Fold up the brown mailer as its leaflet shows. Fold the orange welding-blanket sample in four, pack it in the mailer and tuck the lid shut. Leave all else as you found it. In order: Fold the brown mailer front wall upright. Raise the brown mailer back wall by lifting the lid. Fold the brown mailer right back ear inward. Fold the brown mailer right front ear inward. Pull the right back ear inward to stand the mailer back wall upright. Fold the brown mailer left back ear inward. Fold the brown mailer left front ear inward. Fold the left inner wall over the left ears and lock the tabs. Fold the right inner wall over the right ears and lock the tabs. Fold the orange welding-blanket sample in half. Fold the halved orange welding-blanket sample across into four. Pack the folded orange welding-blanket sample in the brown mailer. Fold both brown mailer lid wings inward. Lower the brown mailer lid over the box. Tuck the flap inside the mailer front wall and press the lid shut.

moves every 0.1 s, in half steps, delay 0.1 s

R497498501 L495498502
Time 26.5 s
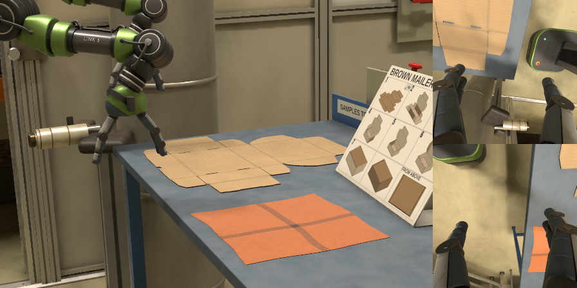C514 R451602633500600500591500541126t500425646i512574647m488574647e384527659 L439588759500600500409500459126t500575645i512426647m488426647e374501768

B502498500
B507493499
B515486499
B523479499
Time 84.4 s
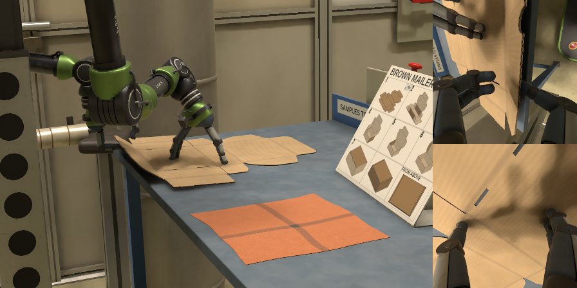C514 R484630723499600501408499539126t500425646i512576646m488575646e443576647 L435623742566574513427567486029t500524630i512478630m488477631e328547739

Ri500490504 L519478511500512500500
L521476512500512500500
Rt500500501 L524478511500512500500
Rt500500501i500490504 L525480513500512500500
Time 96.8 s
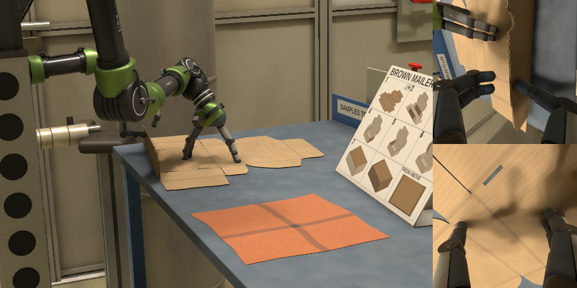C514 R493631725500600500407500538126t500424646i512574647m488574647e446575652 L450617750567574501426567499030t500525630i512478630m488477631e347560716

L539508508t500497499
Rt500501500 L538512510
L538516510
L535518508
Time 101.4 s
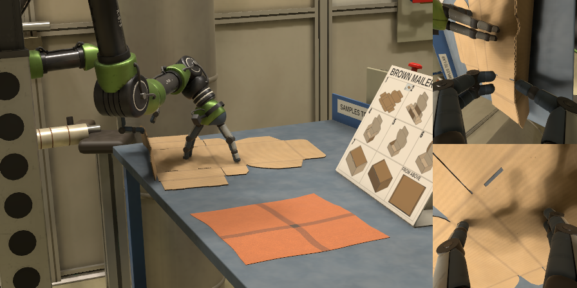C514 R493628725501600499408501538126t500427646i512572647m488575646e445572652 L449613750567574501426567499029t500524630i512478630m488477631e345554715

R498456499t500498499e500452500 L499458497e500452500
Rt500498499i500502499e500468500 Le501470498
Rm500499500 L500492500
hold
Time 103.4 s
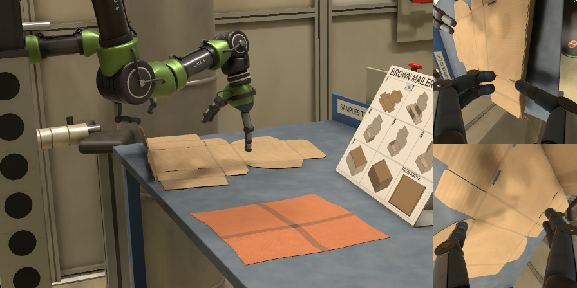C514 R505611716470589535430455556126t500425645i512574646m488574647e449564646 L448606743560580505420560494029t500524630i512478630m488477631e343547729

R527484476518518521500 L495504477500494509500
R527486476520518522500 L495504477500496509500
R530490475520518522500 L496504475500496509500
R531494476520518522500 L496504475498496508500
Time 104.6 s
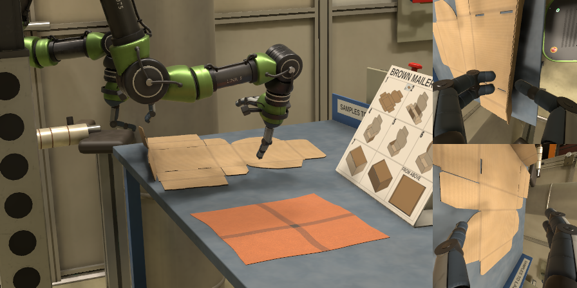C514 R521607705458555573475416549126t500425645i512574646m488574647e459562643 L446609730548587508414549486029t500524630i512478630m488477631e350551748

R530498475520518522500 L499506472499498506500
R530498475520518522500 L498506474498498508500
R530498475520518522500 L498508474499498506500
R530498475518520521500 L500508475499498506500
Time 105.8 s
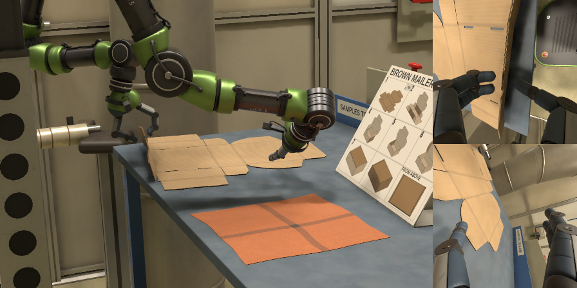C514 R537606694473511596523404517126t500425645i512574646m488574647e474558638 L448615721541591508411541483029t500524630i512478630m488477631e361556752

R520510484520518522500 L508524502
R514520487520518522500 L508524502
R506534494518518521500 L508524502
R499540497518518521500 L511524501500500500500
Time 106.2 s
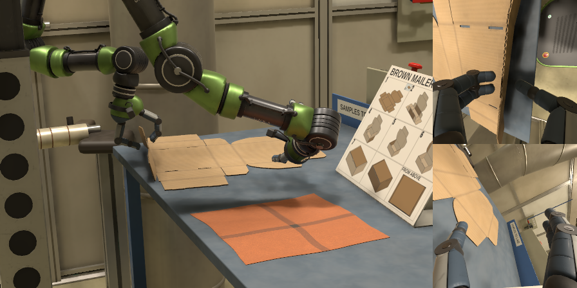C514 R542608691485494599539408501126t500425645i512574646m488574647e480555636 L450620721541591508411541483029t500524630i512478630m488477631e362557751

R498538499515516518500 L508520502
R497528501511512513500 L506516501
hold
R496506500
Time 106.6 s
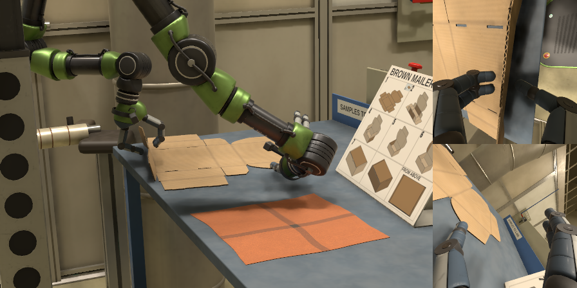C514 R542614691494484599548413489126t500425645i512574646m488574647e488551634 L451624721540591508410541483029t500524630i512478630m488477631e364558750

hold
hold
hold
R500498500
hold
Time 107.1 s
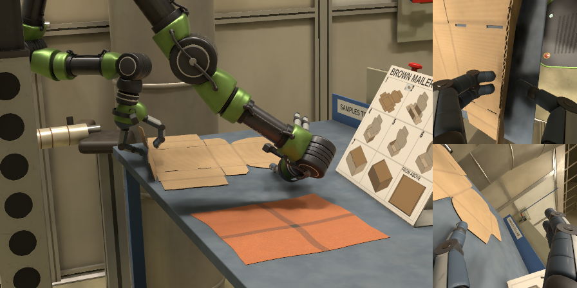C514 R542614691495484599548413488126t500425645i512574646m488574647e489551634 L451624721541591508410541483029t500524630i512478630m488477631e364558750

hold
L496498500
hold
hold
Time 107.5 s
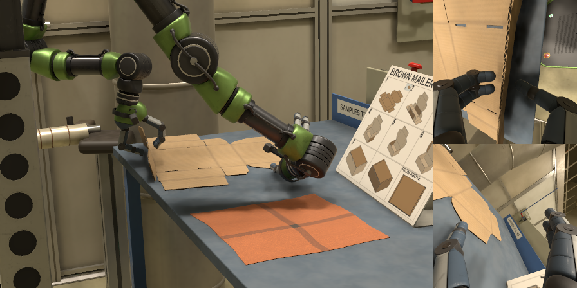C514 R542614691495484599548413488126t500425645i512574646m488574647e489551634 L451624721540591508410541483029t500524630i512478630m488477631e364558750

hold
hold
Lt500495500i500505500m500505500
hold
Lt500495500m500505500
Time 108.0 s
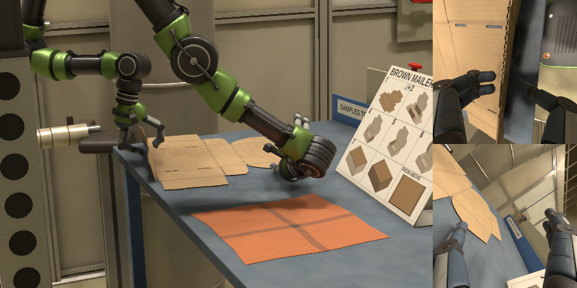C514 R542614691495484599548413488126t500425645i512574646m488574647e489551634 L451624721541591508410541483025t500522630i512480630m488479631e364558750

Lt500495500i500505500m500505500
Lt500495500i500505500m500505500
Lt500495500i500505500m500505500
Lt500495500i500505500m500505500
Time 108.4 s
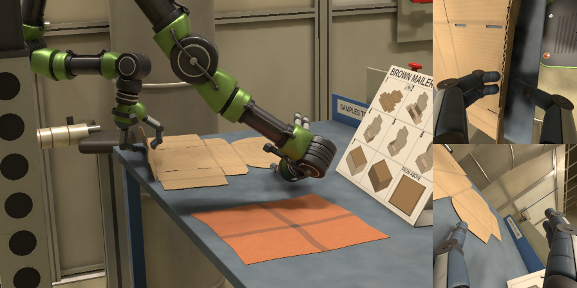C514 R542614691495484599548413488126t500425645i512574646m488574647e489551634 L451624721541591508410541483013t500516630i512485630m488485631e364558750

Lt500495500i500505500m500505500
Lt500495500i500505500m500505500
Lt500495500i500505500m500505500
Lt500495500i500505500m500505500
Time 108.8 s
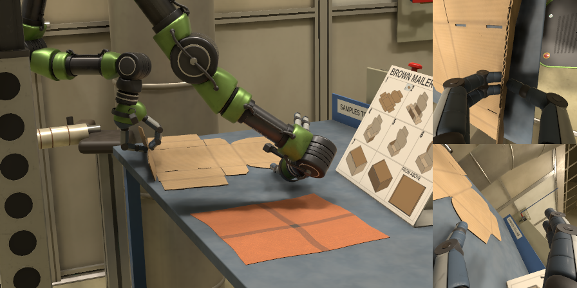C514 R542614691495484599548413488126t500425645i512574646m488574647e489551634 L451624721540591508410541483002t500510630i512491631m488491631e364558750

Lt500499499i500501500m500501500
Lt500497497i500502498m500502498
Lt500494495i500504497m500504497
Lt500492494i500505496m500506496
Lm500505497
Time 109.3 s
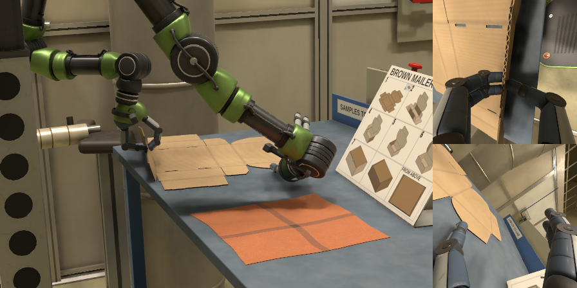C514 R542614691495484599548413488126t500425645i512574646m488574647e489551634 L451624721540591508410541483000t500509629i512492630m488492630e364558750

Lt500493496i500505497
Lm500505497
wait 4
L497496501
L497494501497500501500
L498490504494500499500
L498486504492500498500
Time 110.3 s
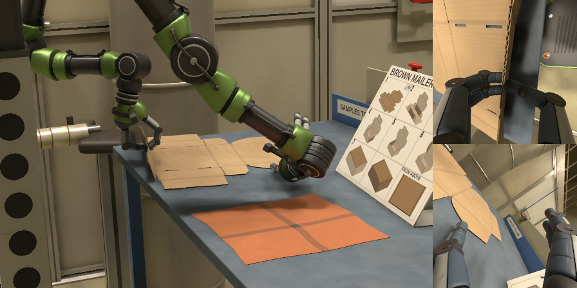C514 R542614691495484599548413488126t500425645i512574646m488574647e489551634 L451624721540591507410541483000t500508628i512493630m488493630e364558750

L497482505489500499500
L496478507488500498500
L498476508486500497500
L496476507486500497500
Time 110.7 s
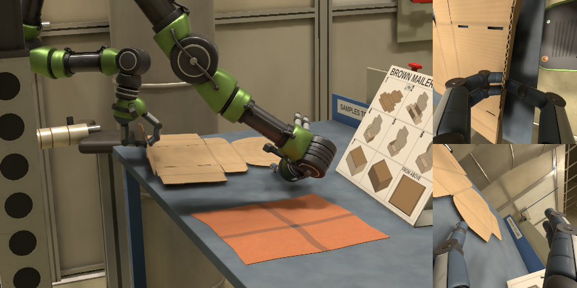C514 R542614691495484599548413488126t500425645i512574646m488574647e489551634 L451621722541591502411541481000t500508628i512493630m488493630e361557748

L496480507486500497500
L496482507489500499500
L497486505492500498500
L498490504495500497500
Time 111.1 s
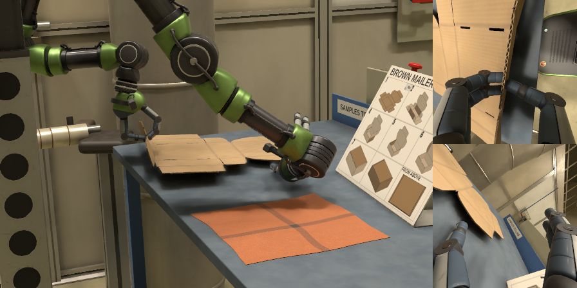C514 R542614691495484599548413488126t500425645i512574646m488574647e489551634 L451617723542590494411540477000t500508628i512493630m488492630e357556744

L498496504
hold
hold
hold
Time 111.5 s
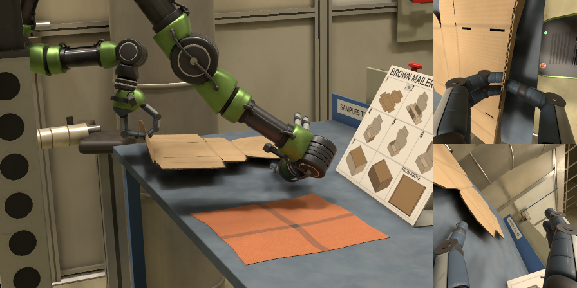C514 R542614691495484599548413488126t500425645i512574646m488574647e489550634 L451616724543590492412541477000t500508628i512493630m488492630e356555742

L497496501497500501500
R497498501 L496492503496500500500
R495498504 L498490504494498499500
R495500509 L497488505492498498500
R494500515 L497486505490500497500
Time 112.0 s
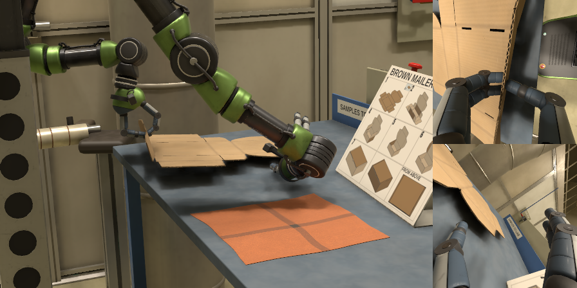C514 R542614691495484599548413488126t500425645i512574646m488574647e489551634 L451615724543590491412540476000t500508628i512493630m488492630e356555741

R494502524 L496486507490500497500
R492500535 L497490505494500499500
R489500544
R487498552
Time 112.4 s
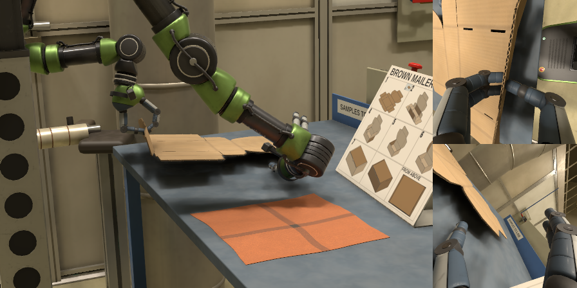C514 R542615694495484599548413488126t500425645i512574646m488574647e488551636 L450613725545589487412540474000t500508628i512493630m488492629e355554737

R485500560
R486498563
R486498563 L498500499t500494497i500506497m500506498
R487498557
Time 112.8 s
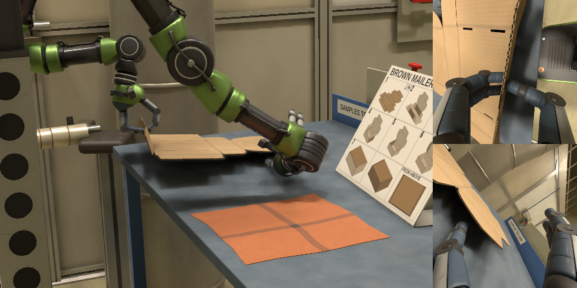C514 R540615705495484599548413489126t500425645i512574646m488574647e485552640 L450613725544589486412540473000t500508628i512493630m488492629e355555737

R489498549
R491498536
R494498524
hold
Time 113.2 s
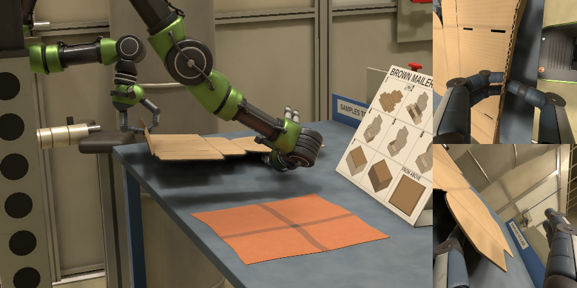C514 R538614714495484599548413488126t500425645i512574646m488574647e484553644 L450613725544589486412540473000t500508629i512493630m488492630e355555737

hold
R497498501
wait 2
R498498499
hold
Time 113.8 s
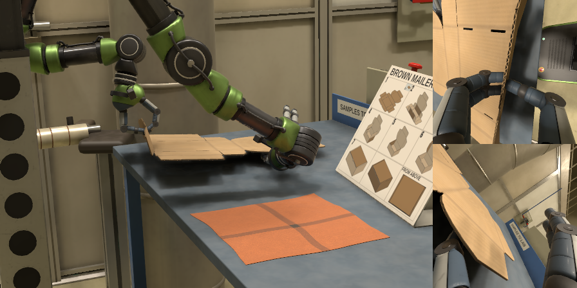C514 R537614716495484599548413488126t500425645i512574646m488574647e484553644 L450613725544589486412540473000t500508629i512493630m488492630e355555737

L498500499t500489493i500509493m500509495
L499504497502500501500t500486490i500512491m500511494
L498508495506500501500
L499514493509500500500m500512494
L499518490512500502500
L500522488514500503500
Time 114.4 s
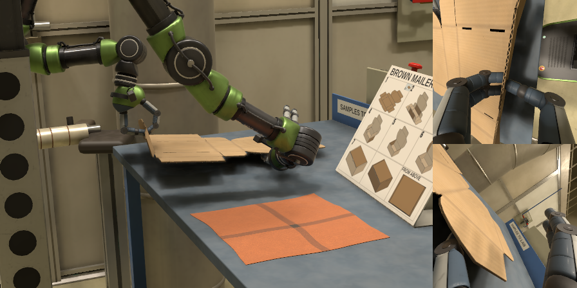C514 R538614716495484599548413488126t500425645i512574646m488574647e484553644 L451614725544589489412540474000t500507628i512494630m488493629e355555739

L501524487516500504500
L501526487517500502500
L501524489515500501500
L500522491514500503500
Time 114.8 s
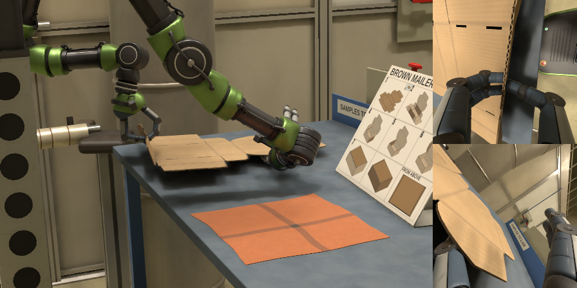C514 R538614716495484599548413488126t500425645i512574646m488574647e484553644 L451619723542591497411540478000t500507628i512494629m488493630e359556745

L499516493511502501500
L498512495508502502500
L499508497506500501500t500493496i500507497m500506497
Lt500499500i500501500m500501500
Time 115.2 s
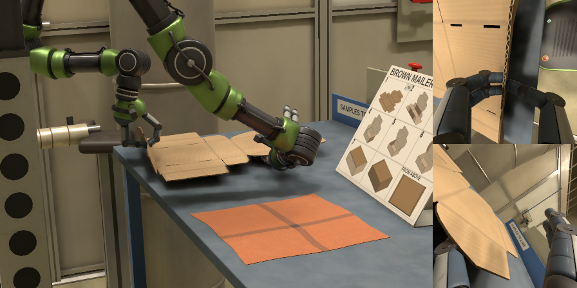C514 R538614716495484599548413488126t500425645i512574646m488574647e484553644 L451622722541591504411541481000t500507628i512493629m488494630e362557749

Lt500501500i500499500m500499500
Lt500502499i500497499m500497499
Lt500503499i500497499m500496499
Lt500508500i500492500m500491500
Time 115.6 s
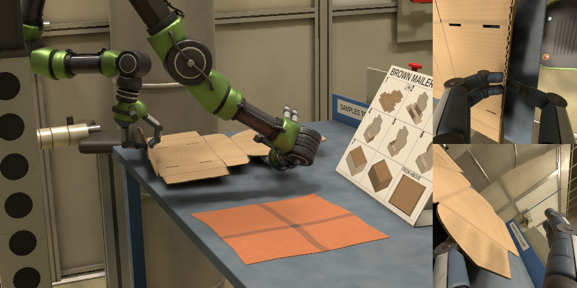C514 R538614716495484599548413488126t500425645i512574646m488574647e484553644 L451623722540591505411541482001t500510629i512491629m488491630e363557749

Lt500510501i500491501m500491501
Rt500500501 Lt500507501
hold
Lt500501500
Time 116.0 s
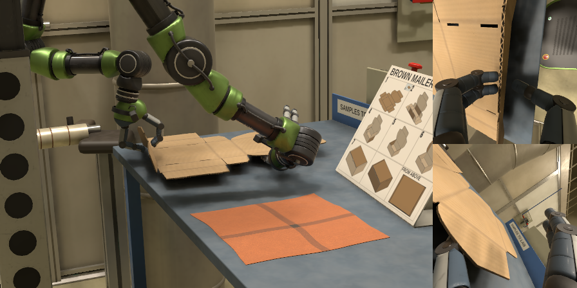C514 R538614716495484599548413488126t500424646i512574646m488574647e484553644 L451623722540591505410541482019t500519629i512483630m488483631e363557749

Lm500499500
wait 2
Rt500500499 L494488499501502498500
L488476498502506496500
L479460497503508495500
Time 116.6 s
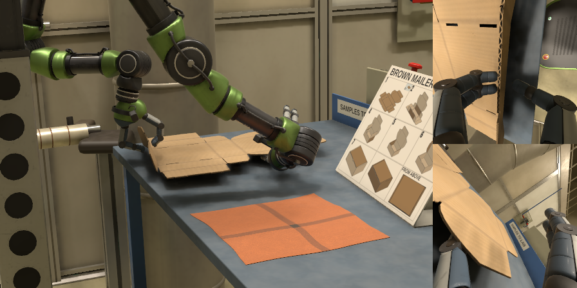C514 R538614716495484599548413488126t500425646i512574646m488574647e484553644 L451622722541591505411541482021t500519629i512482630m488482631e363557749

L476452498504510493500
L478450499504512493500
L485454499503516495500t500499500m500501500
L499468502503518495500
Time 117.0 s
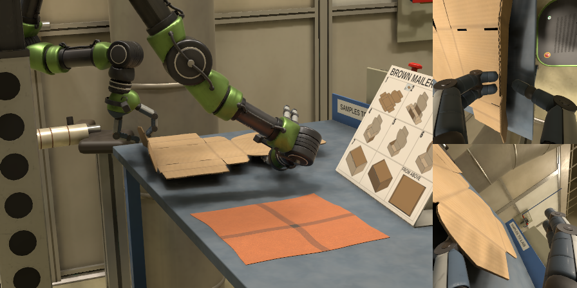C514 R538614716495484599548413488126t500425645i512574646m488574647e484553644 L448616721544590505411544487021t500520629i512482630m488481631e359555753

Rt500501500 L511480506502520496500
L520490509500522496500t500498499i500502500m500502499
L523494508500524496500t500499500i500500501m500501500
L523496508500524496500t500498499i500501500m500502499
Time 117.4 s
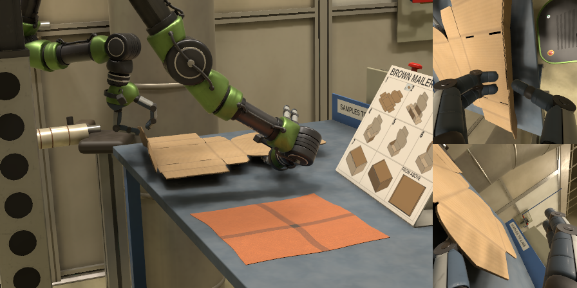C514 R538614716495484599548413488126t500425645i512574646m488574647e484553644 L449610722547588500412547499019t500518629i512482630m488482631e358555752

Rt500500501 L523496508500524496500t500499500i500502500m500501500
L524496511500524496500t500498499i500502499m500502499
L524496511500524496500t500499501i500502500m500501501
L525496509500524496500t500498499i500502499m500502499
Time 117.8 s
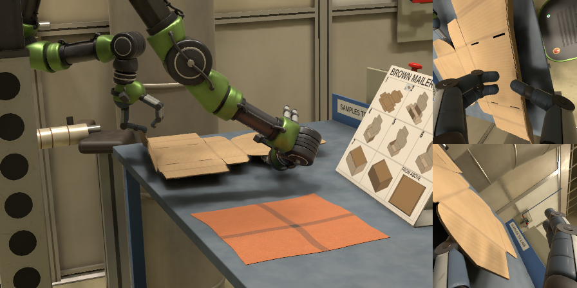C514 R538614716495484599548413488126t500425646i512574646m488574647e484553644 L453610723548587493414549512016t500517629i512484630m488484630e358556748

L525496509500524496500t500500501i500501501m500501501
L526498510500524496500t500498499i500501499m500502499
L526500510500524496500t500501501i500499501m500499501
L528506511499522497500t500500501i500501500m500500501
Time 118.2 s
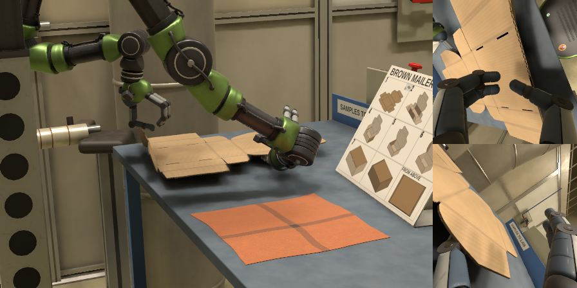C514 R538614716495484599548413488126t500425646i512574646m488574647e484553644 L458609725549586485418551525013t500516629i512485630m488486630e360557744

L528510511499522497500m500500501
Rt500500499 L528514511499522497500i500501500
L528514511499524497500
L528516511499524497500
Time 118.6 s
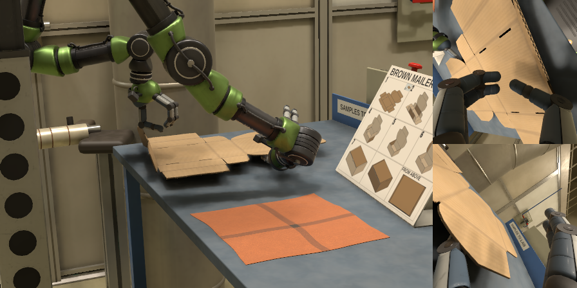C514 R538614716495484599548413488126t500425646i512574646m488574647e484553644 L463611727548585478423553535013t500516630i512486630m488486631e364559740

Rt500499500 L527518508499522497500
L521526507499518497500
L515536506499512497500
L507548504
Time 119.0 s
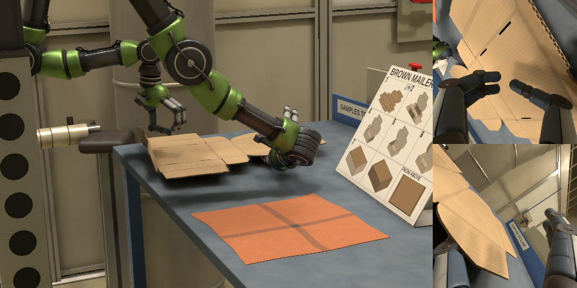C514 R538614716495484599548413488126t500424645i512574646m488574647e484553644 L468614728545584471429554545013t500516630i512486630m488486631e369560738

L500554500
Rt500501500 L498550499
L496538500
L497522501
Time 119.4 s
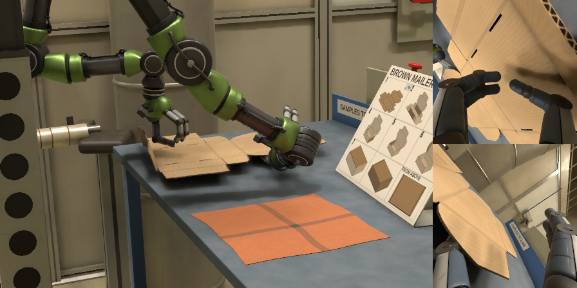C514 R538614716495484599548413488126t500424645i512574646m488574647e484553644 L469623729545584469431555547013t500516630i512486630m488486631e370561737

hold
hold
Rt500500501
L498498499
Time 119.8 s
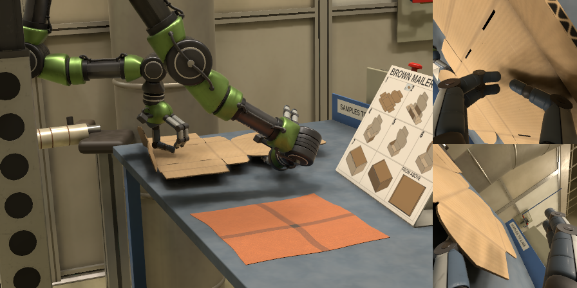C514 R538614716495484599548413488126t500425645i512574646m488574647e484553644 L469626729545584469431555547013t500516630i512486630m488486631e370561737

Rt500501501
hold
Rt500501500
L498502499
L498506499
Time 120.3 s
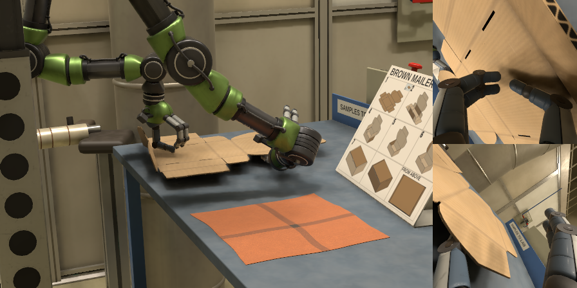C514 R538614716495484599548413488126t500426646i512574646m488574647e484553644 L469626729545584469431555547013t500516630i512486630m488486631e370561737

L498512499
L498516499
L500518500
Rt500500499 L500518500
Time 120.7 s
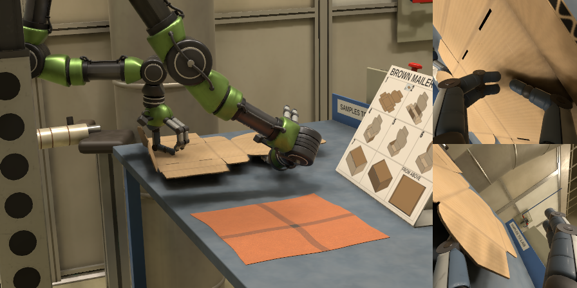C514 R538614716495484599548413488126t500425646i512574646m488574647e484553644 L469628729545584469430555547013t500516630i512486630m488486631e370561737

L497516501
Rt500499499 L497514501
Rt500499500 L497512501
L498512499t500501500
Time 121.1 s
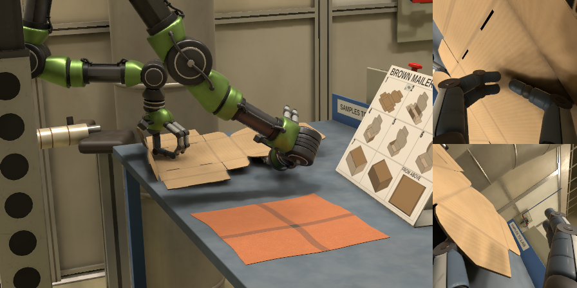C514 R538614716495484599548413488126t500425645i512574646m488574647e484553644 L469631729545584469431555547012t500515629i512486630m488486631e371561737

L498510499t500502501
L498510499
Rt500501501 L498510499t500504502
L498510499t500505503
